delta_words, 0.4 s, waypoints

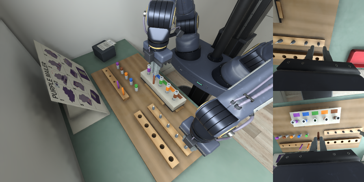R 62 399 397, 0 100 0, 55 0 -84, 8. L 178 525 138, 0 100 0, 54 0 -84, 30. Camera 611, -3 80 60, 100 4 0

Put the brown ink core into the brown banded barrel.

R right 94 up 8 near 44 tipaway 0 close 8 L right 0 tipaway 0
